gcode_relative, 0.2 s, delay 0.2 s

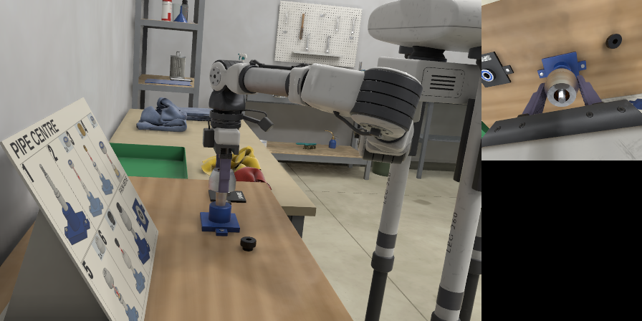R 597 13 96, -1 0 -100, -1 100 0, 58. Base. Camera 728 1038 386, -16 -96 -23, -99 14 8

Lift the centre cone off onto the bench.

G91 G1 X-0.1 Y0.1 Z15.6 A-0.3 B-0.1 C0.0 S47.8
